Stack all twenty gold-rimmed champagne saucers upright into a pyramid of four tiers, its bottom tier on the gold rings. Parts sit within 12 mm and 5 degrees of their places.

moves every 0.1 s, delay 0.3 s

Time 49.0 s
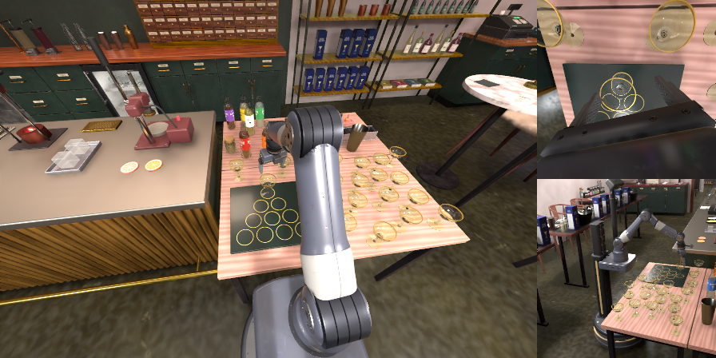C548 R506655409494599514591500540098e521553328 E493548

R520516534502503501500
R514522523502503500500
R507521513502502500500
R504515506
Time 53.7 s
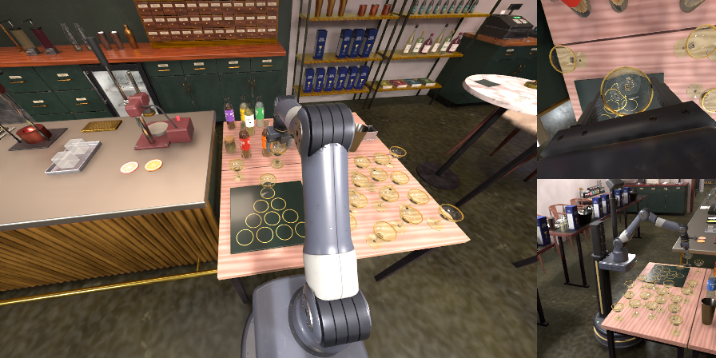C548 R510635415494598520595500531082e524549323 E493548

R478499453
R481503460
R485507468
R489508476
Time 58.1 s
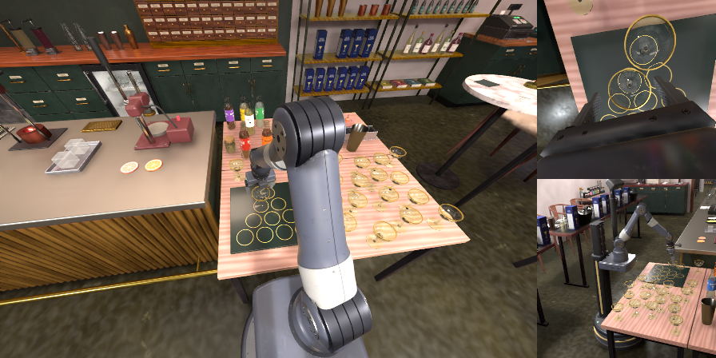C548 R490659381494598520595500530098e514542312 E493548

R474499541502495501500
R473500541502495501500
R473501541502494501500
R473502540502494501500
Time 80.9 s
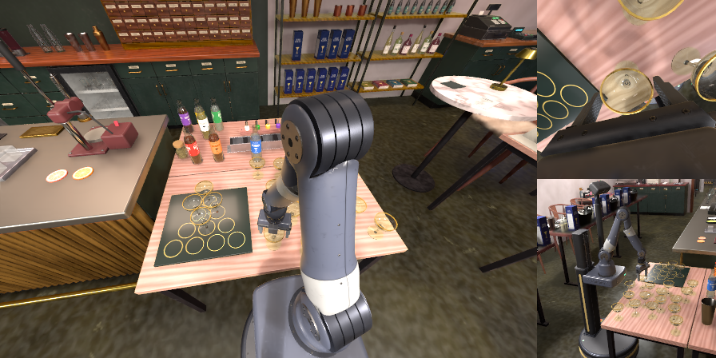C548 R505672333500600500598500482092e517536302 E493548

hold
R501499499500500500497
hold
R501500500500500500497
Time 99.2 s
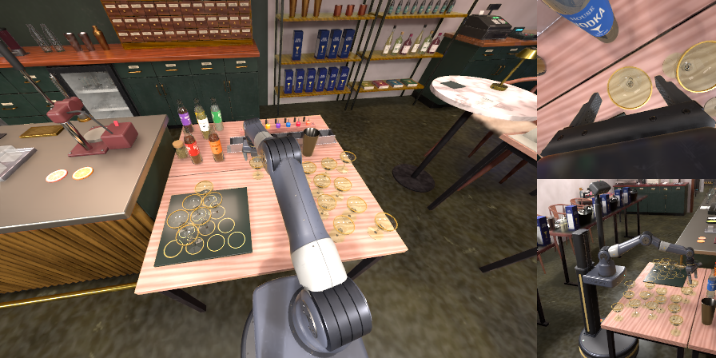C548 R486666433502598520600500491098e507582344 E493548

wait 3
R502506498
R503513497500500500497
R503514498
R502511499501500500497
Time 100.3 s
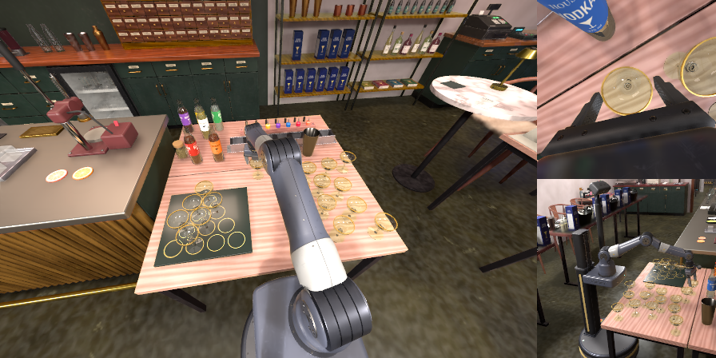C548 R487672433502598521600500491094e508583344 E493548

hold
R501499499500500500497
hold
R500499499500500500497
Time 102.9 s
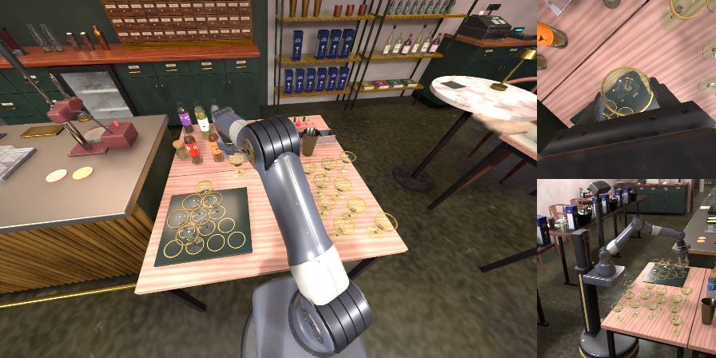C548 R464640405506598521597500475079e500556322 E493548

R468496456500507501500
R468498457500507501500
R468498457500507500500
R468499456499507500500
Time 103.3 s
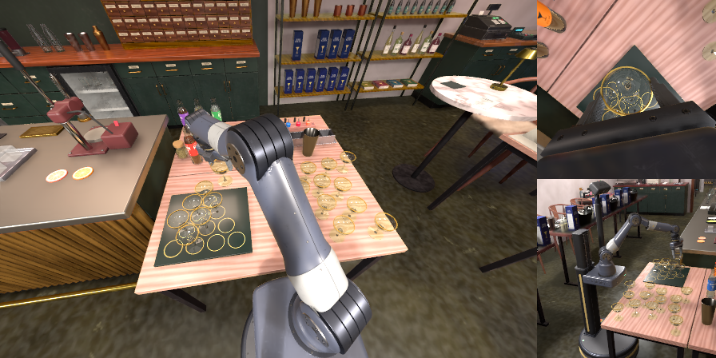C548 R450634387508598520593500464079e494550312 E493548

R468499457499507500500
R469498458500507500500
R468498456500507500500
R468499457500507500500
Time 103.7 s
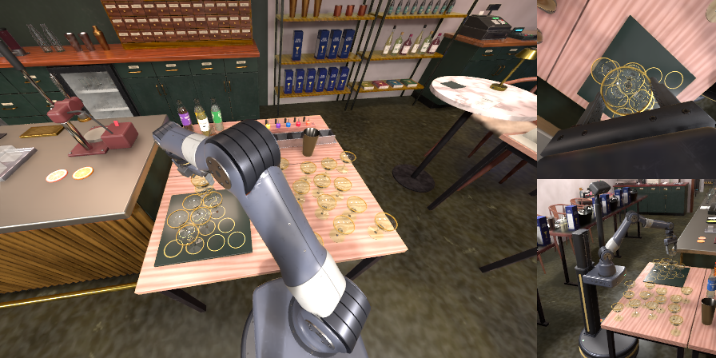C548 R435634369510598519589500454079e488548304 E493548

R468499457500507500500
R468498457500507501500
R469499459500507501500
R473503464499507500500
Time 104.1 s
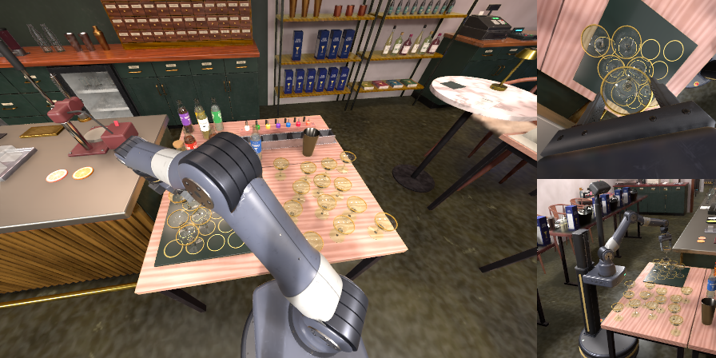C548 R420634351512598518583500445079e481550296 E493548

R478508470499506500500
R485507480500504500500
R491505487500503500500
R497502494
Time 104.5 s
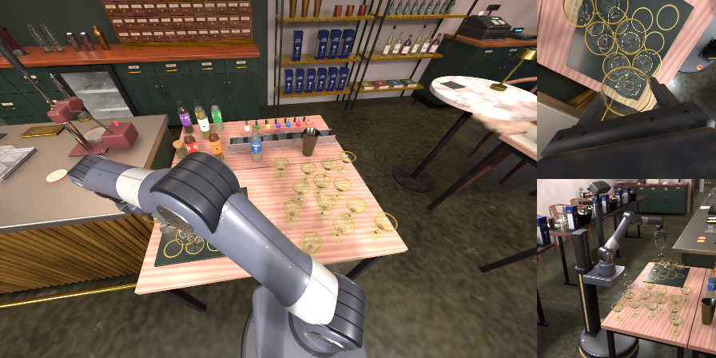C548 R406634333514598516577500436079e473554290 E493548

R500501497
R501499499500500501500
hold
hold
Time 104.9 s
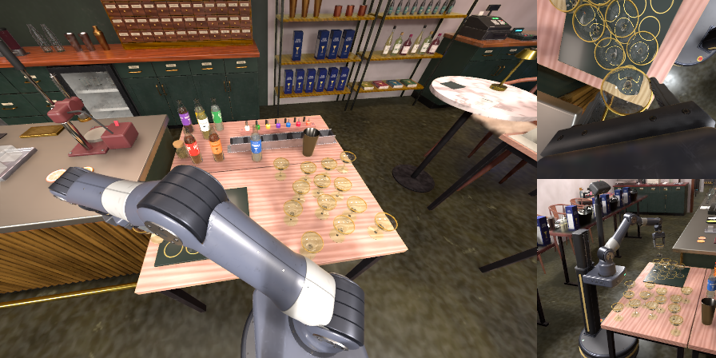C548 R401637327515598515573499432079e469557288 E493548

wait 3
R501499500
hold
hold
R502507500
R502517501
R502526501
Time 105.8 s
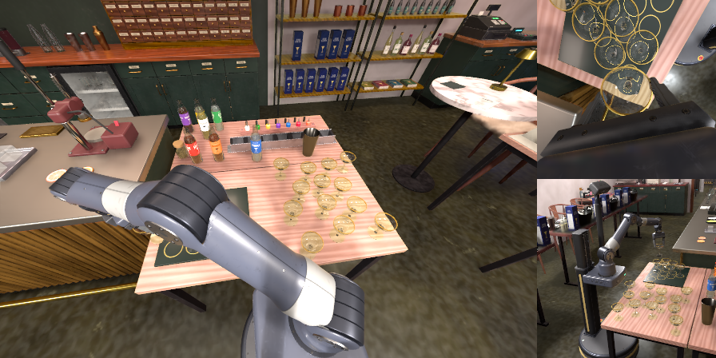C548 R401637327514598515573500432079e469557288 E493548

R501533500
R501542500
R501546500
R502538500
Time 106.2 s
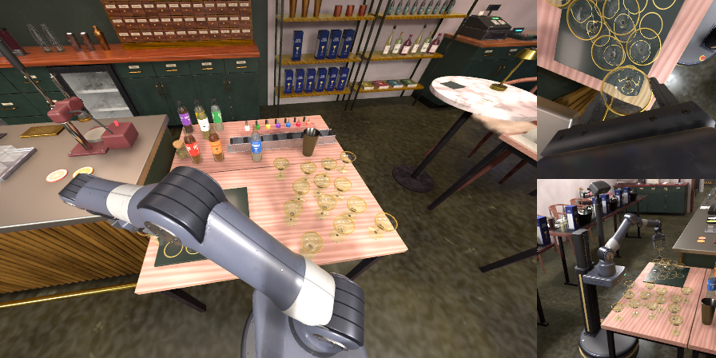C548 R401644327514598515573500432079e468559289 E493548

R501527499
R501517499
R501510500
R501504500
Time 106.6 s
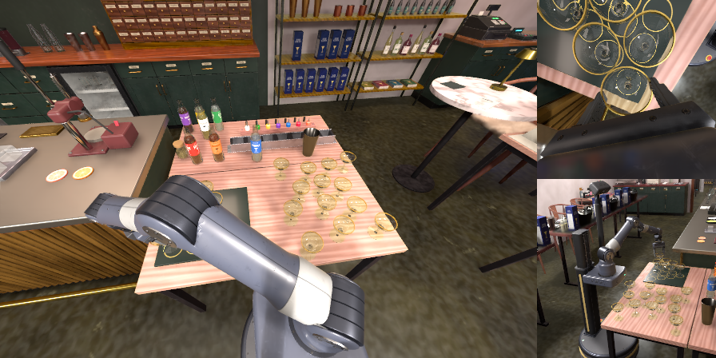C548 R401663328514598515573500432079e463565290 E493548

R501502500500500500512
R501501499
hold
hold
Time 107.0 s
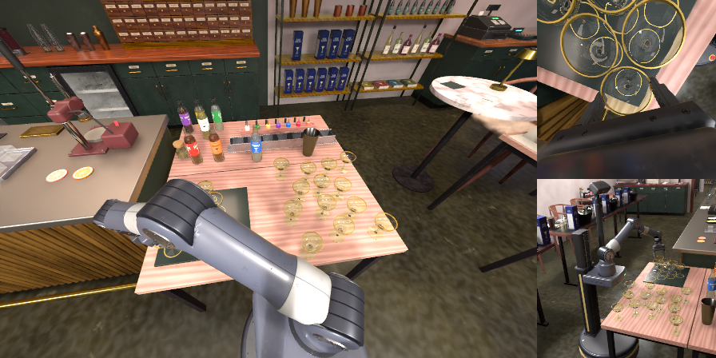C548 R401669328514598515573500432079e461568291 E493548

R501499500
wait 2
R501491500
R502482500
R508473501
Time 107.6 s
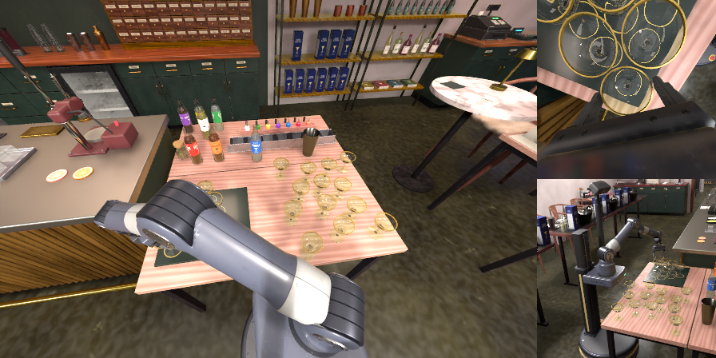C548 R401669327514598515573500432091e461568291 E493548

R516468504500499500507
R531473508499496500500
R545482512498493500500
R552491514498491501500
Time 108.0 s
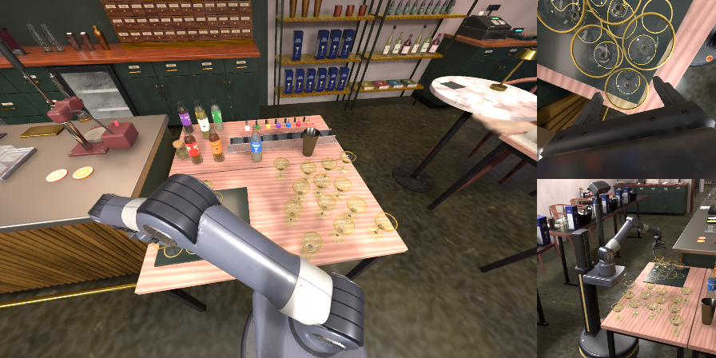C548 R403660328514598515573500432092e464564290 E493548

R553497514498491501500
R553499514498490500500
R553499515498490500500
R553500514497490501500
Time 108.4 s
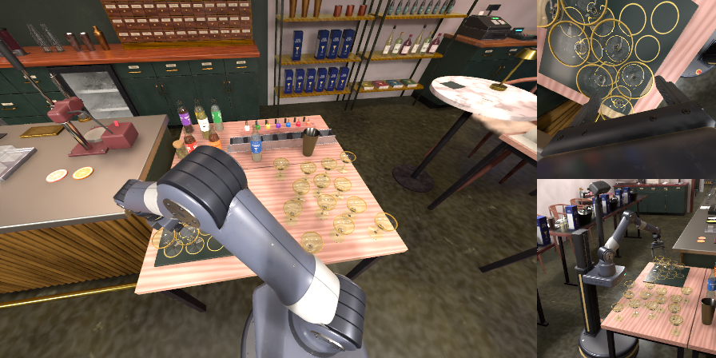C548 R422654333511598514581499441098e477551291 E493548

R553500514497490501500
R553499514498490500500
R554499514498490500500
R553500514498490500500
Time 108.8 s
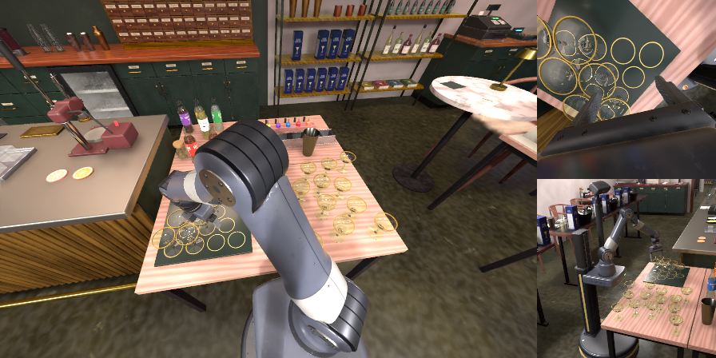C548 R445654339508599512589498454098e491542293 E493548

R553501515498490501500
R552501514498490501500
R553501514498490500500
R554502514498490500500
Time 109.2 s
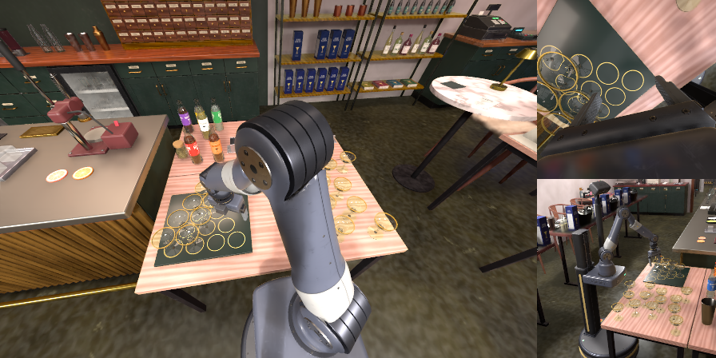C548 R468654345505599510595498468098e503536294 E493548

R554502515497490500500
R553502515498489500500
R553502514498489500500
R553503514498489500500
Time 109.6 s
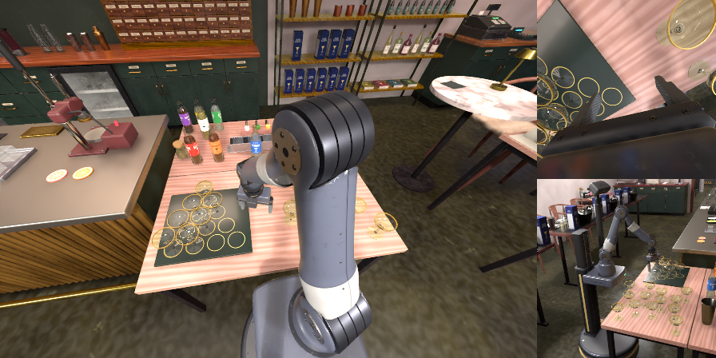C548 R491655351503600507598498483098e514534296 E493548

R551506514498490500500
R542513512498490500500
R530520508498490500500
R517519505498493500500
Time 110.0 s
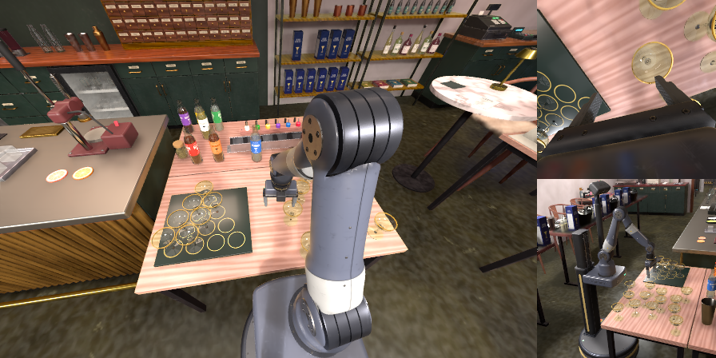C548 R514657357501600503600499499098e524534300 E493548

R509514502499496500500
R504508501500498500500
hold
hold
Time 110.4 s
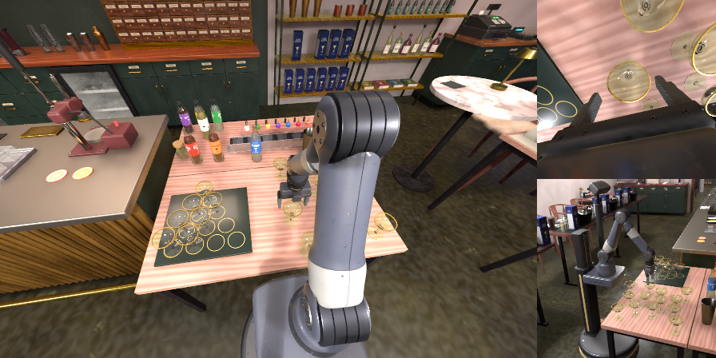C548 R526664360500600500599500511098e529538308 E493548

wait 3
R500500499
R499500499
hold
hold
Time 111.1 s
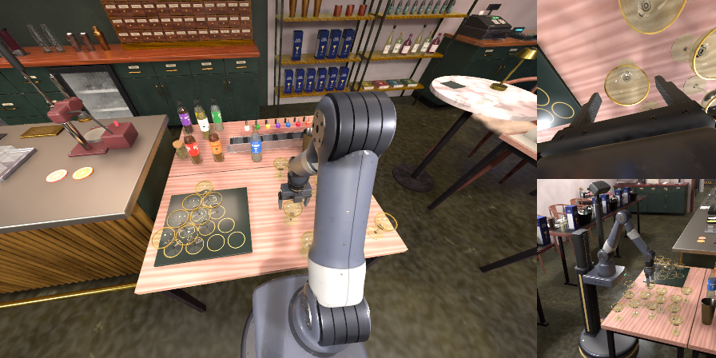C548 R526666360500600500599500512098e529539310 E493548

hold
R501507499
R502514498500500500497
R502514499
R501511499500500500497
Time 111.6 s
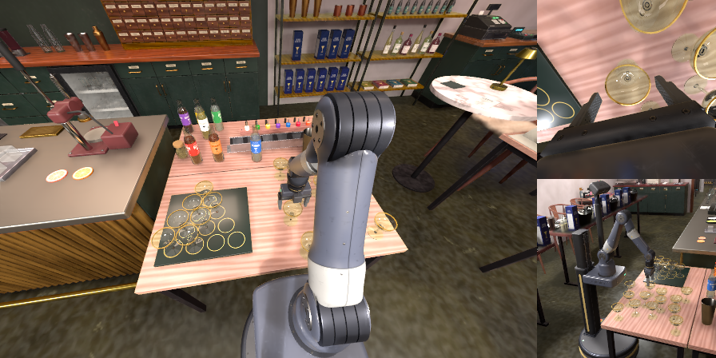C548 R526666360500600500599500512098e529539310 E493548

R500506499
hold
hold
R501499500500500500497
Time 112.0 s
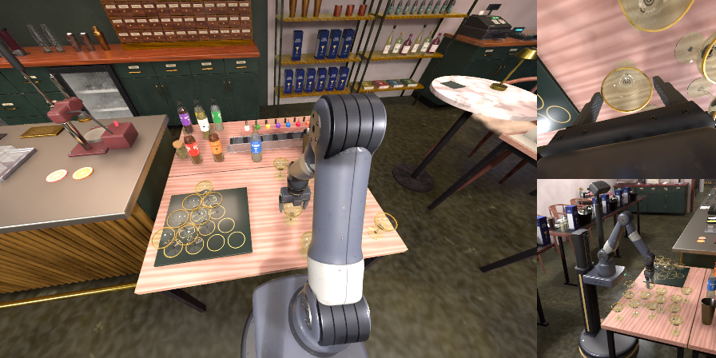C548 R526672360500600500599500512092e529541314 E493548

hold
R500500499500500500497
R500500499
R500500499500500500497
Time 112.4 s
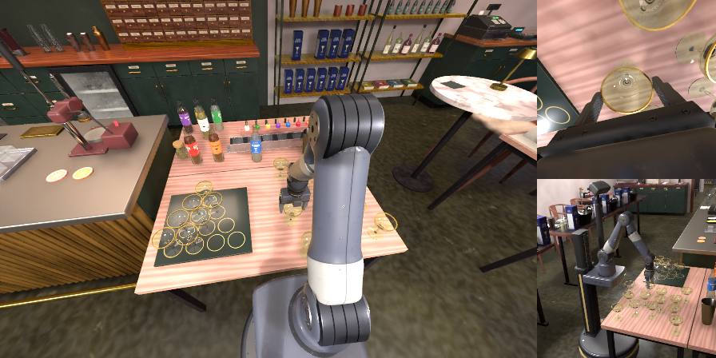C548 R526672360500600500599500512089e529542315 E493548

hold
R501499500500500500497
R501499500
R500499499500500500497
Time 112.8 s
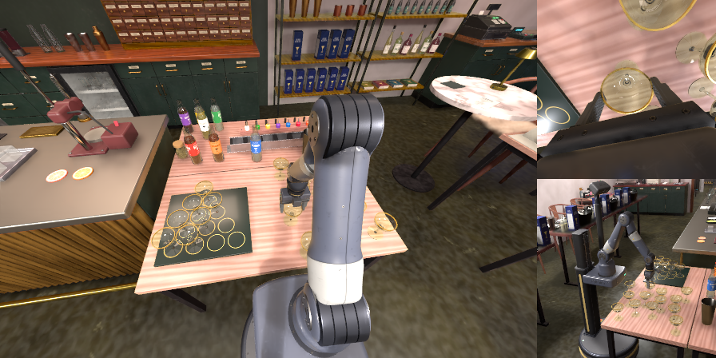C548 R526672360500600500599500512083e529542315 E493548

R500499499
hold
hold
R500493500
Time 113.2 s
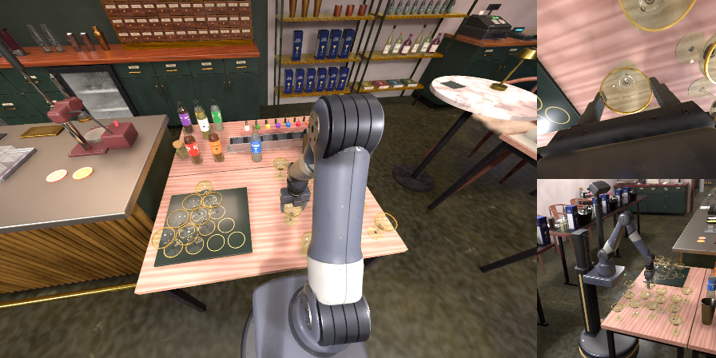C548 R526672360500600500599500512080e529542315 E493548

R500484500
R496475499501498500500
R489469498501496500500
R475471496500492500500
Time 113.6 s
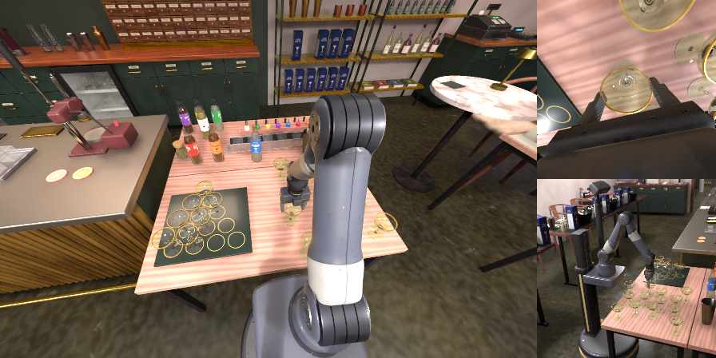C548 R526670360500600500599500512080e529541314 E493548

R463479495500487500500
R456489495500484500500
R453495494500484501500
R451497494499484501500
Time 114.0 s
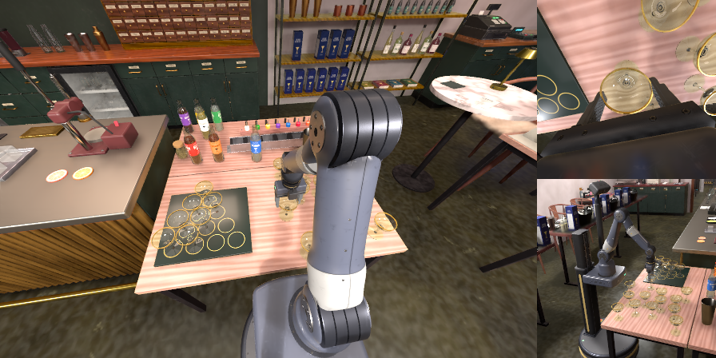C548 R518658359500600500598500521080e527536305 E493548

R451498494500484500500
R451499494500484500500
R451498494500484501500
R451497494500484501500
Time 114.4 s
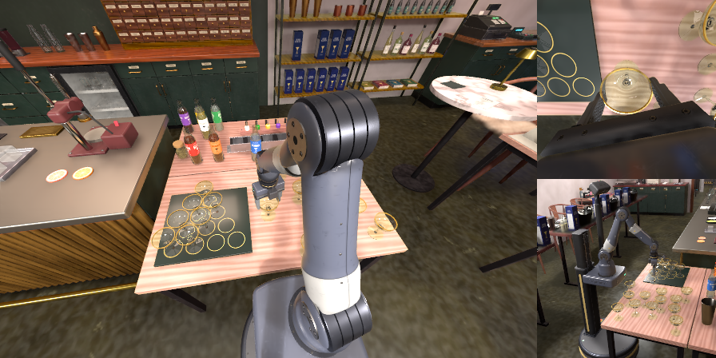C548 R497656357500600500590500544080e519536302 E493548

R451498494500484501500
R451499494500484501500
R453500494500484500500
R462503496500486500500
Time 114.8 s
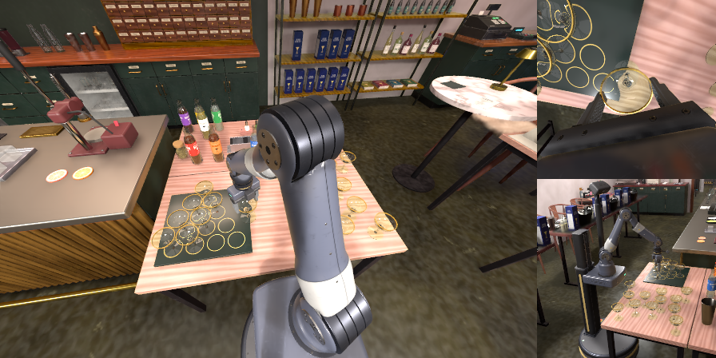C548 R475655355500600500576500565080e509538302 E493548

R471506497500488501500
R482506498500491501500
R489504498500494501500
R495502499
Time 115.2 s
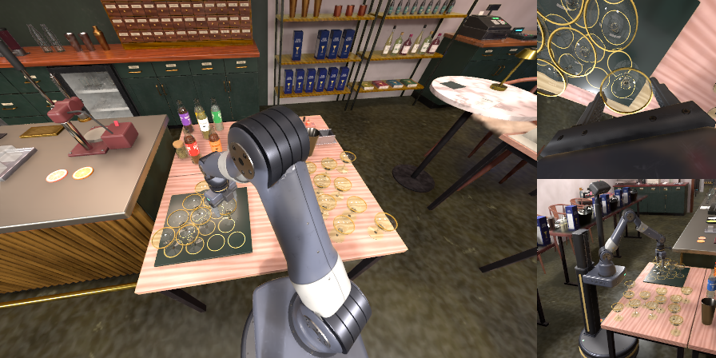C548 R457657353501600500560499580080e499542303 E493548

R499500499500499500500
hold
hold
hold
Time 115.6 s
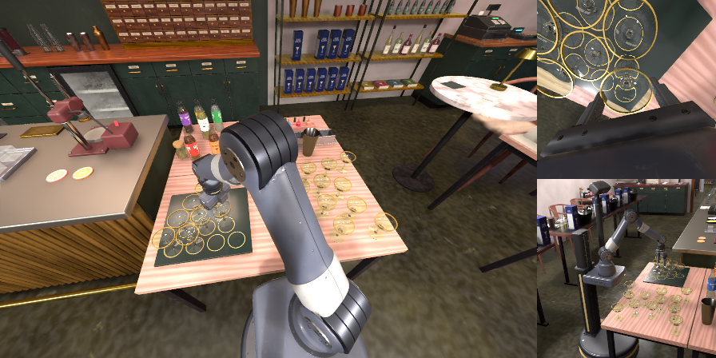C548 R452659353500600500554500584080e495545304 E493548

hold
hold
R502499500
hold
R502499500
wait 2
R501506499
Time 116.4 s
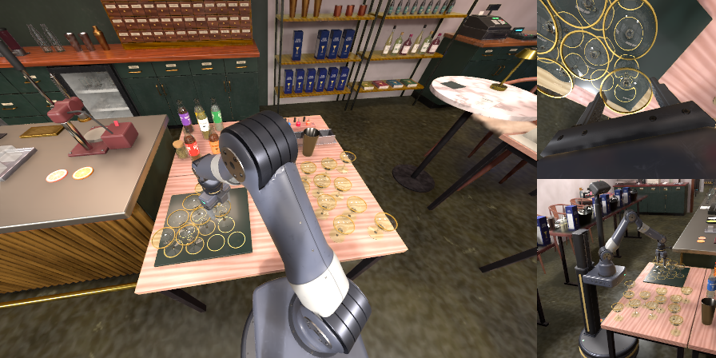C548 R452659353500600500553500585080e495545304 E493548

R501513499
R501518498
R501519499
R501515499
R501509500
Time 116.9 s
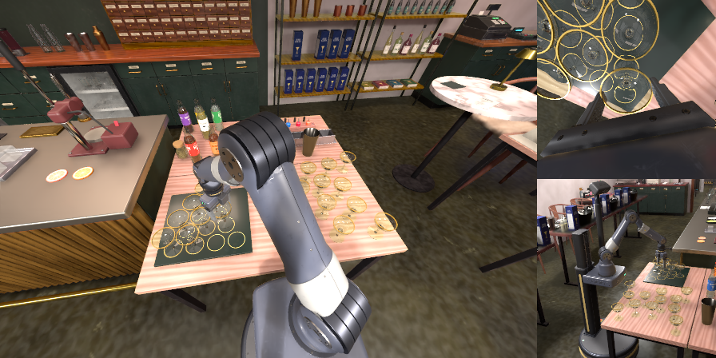C548 R452662353500600500553500585080e494546306 E493548

R502504499
R501502499500500500512
R501501500
R501500500
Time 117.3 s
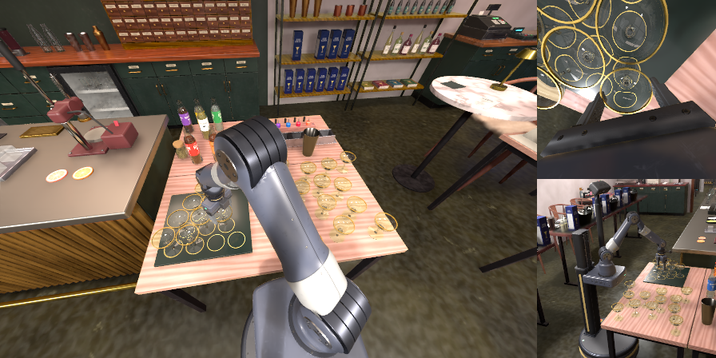C548 R452668353500600500553500585080e492549308 E493548

hold
hold
hold
R501491499
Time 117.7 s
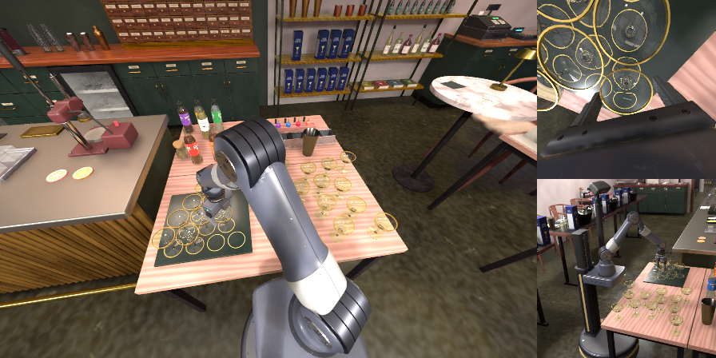C548 R452669353500600500553500585092e491550309 E493548

R502482499
R507473497
R516468495500501500506
R531472490500502500500
R544483485500502500500
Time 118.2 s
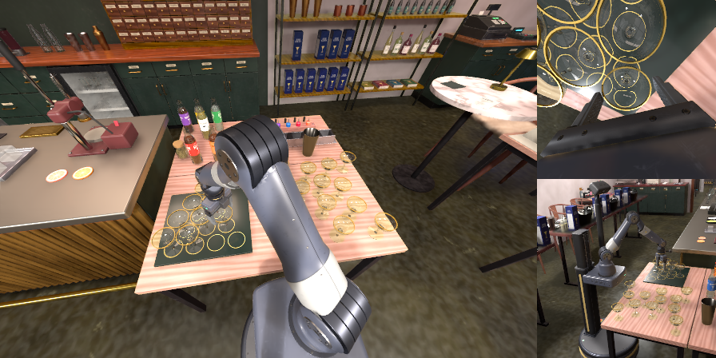C548 R452666353500600500553500585092e493548307 E493548

R551492483500502500500
R552497483500503500500
R554499482500503500500
R553500482500503500500
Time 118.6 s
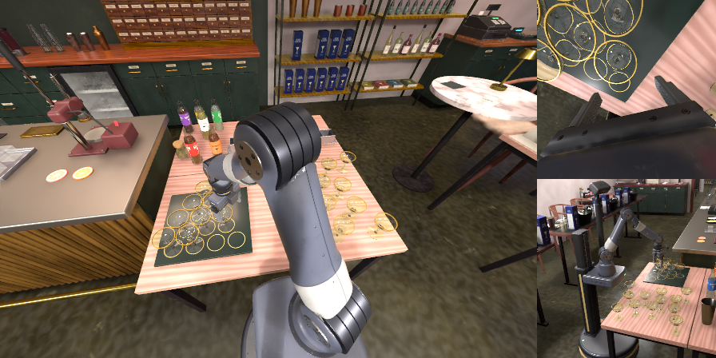C548 R464655348500600500555500583098e503539299 E493548

R553501482500503500500
R554502482500503499500
R552502483500503499500
R552502483500503499500
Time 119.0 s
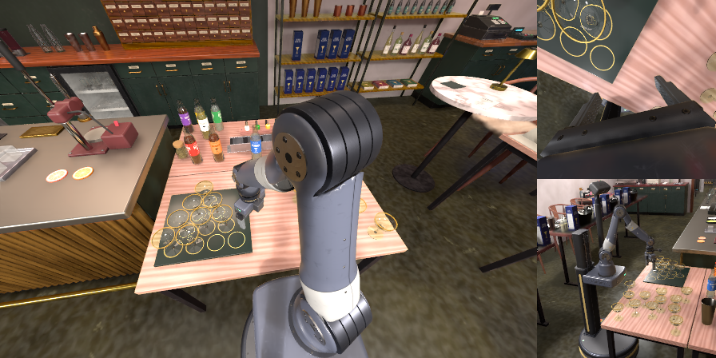C548 R487654341499600500559500581098e516532292 E493548

R553503483500503499500
R554503483500503499500
R553504483500503500500
R551506483500503500500
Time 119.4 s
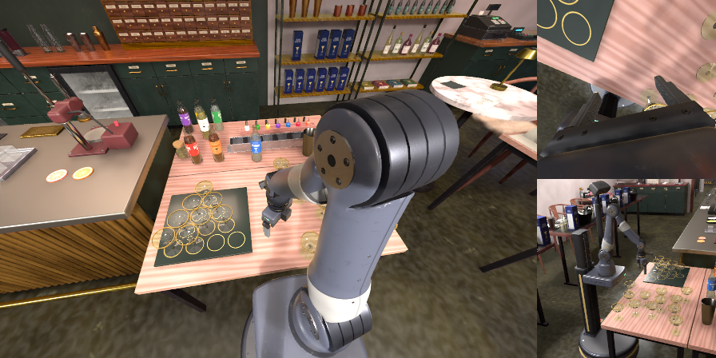C548 R509655333499600500562500578098e526529284 E493548

R541513487500503499500
R530520491500503499500
R518520495
R510515498499501499500
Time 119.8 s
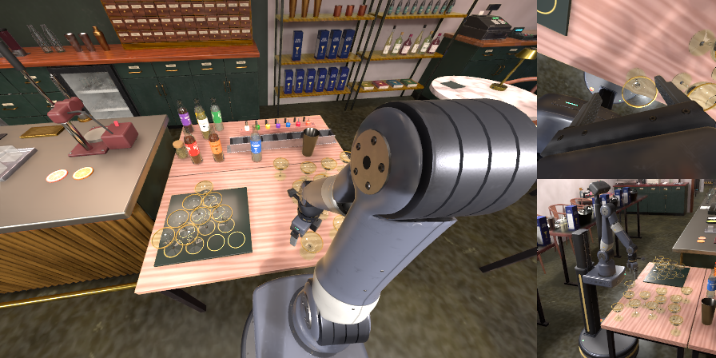C548 R532657325499600500566501575098e533527279 E493548

R504508500
R502503500
hold
hold
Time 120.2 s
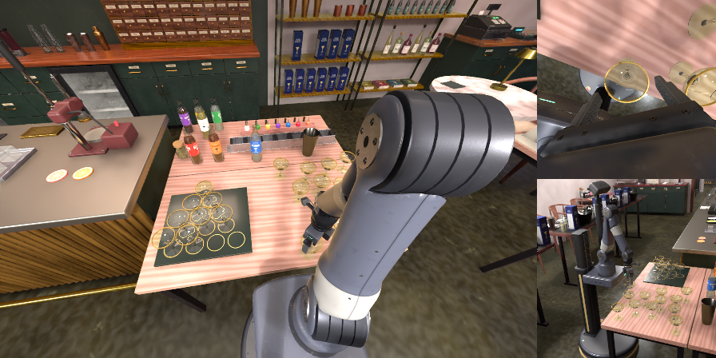C548 R541665322499600500568501573098e536529287 E493548

hold
hold
R500500500
R499500500
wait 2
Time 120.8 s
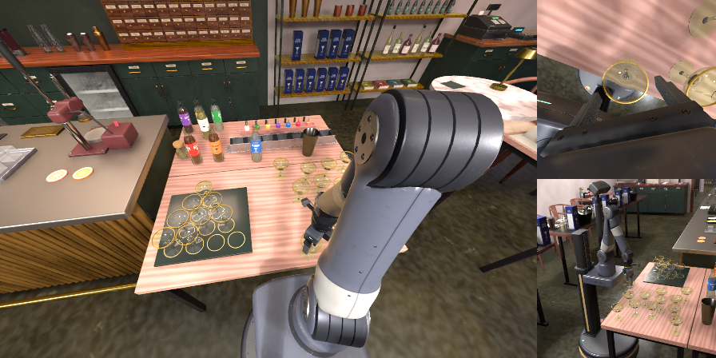C548 R541666322500600500568500573098e536529289 E493548

R500500500
hold
R500501500
R501507500
R501513499501500500497
R501514499
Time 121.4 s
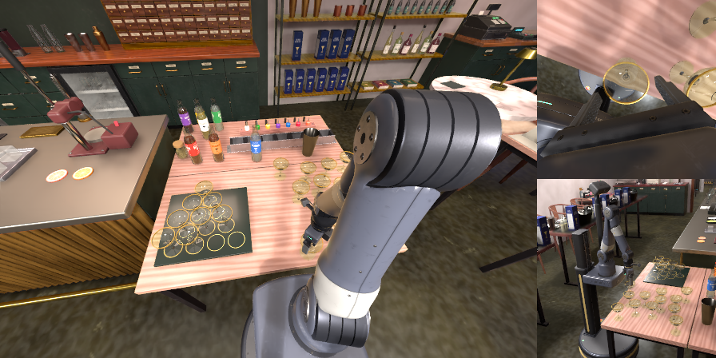C548 R541666322500600500568500573098e536530289 E493548

R500511499500500500497
R500506500
hold
hold
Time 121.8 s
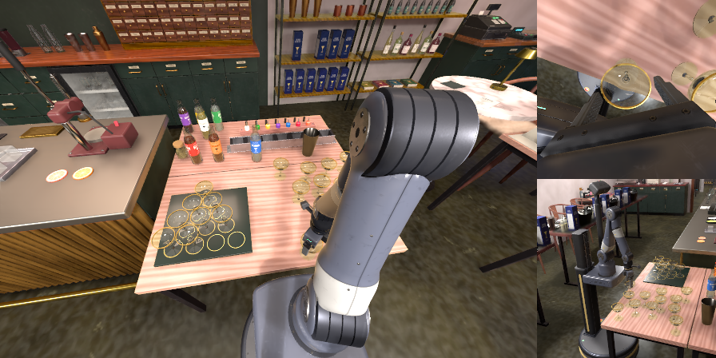C548 R541671322500600500568500573095e537532295 E493548

R501500499500500500497
hold
R500500500500500500497
hold
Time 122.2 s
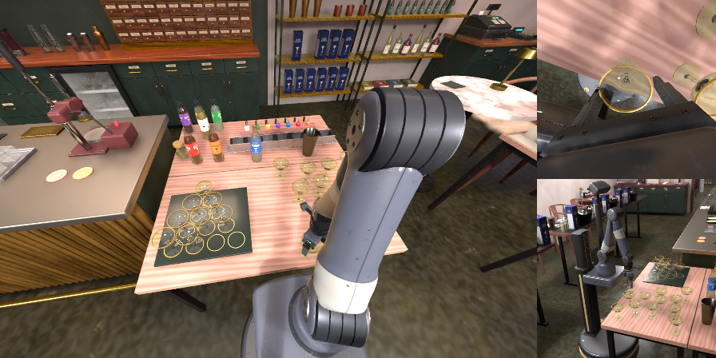C548 R541672322500600500568500573092e537532297 E493548

R500499500500500500497
hold
R500500500500500500497
hold
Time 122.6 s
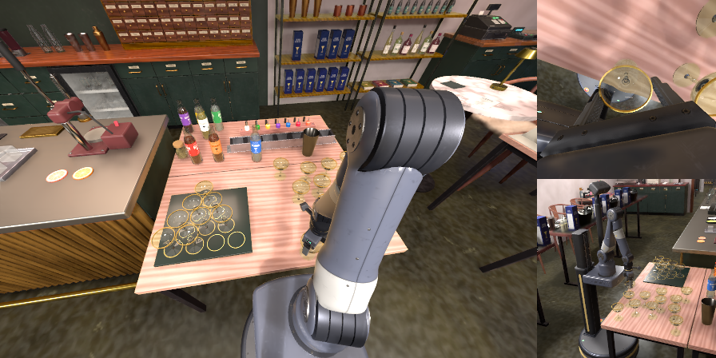C548 R541672322500600500568500573086e537533298 E493548

hold
hold
R501492499
R500484499
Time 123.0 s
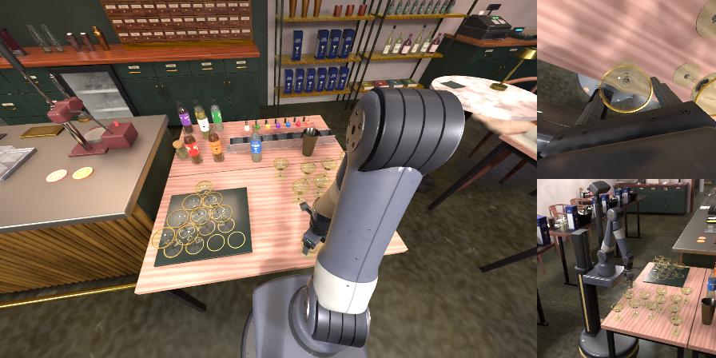C548 R541672322500600500568500573083e537533298 E493548

R496474500
R490467501
R478466502500501500500
R466469503500502500500
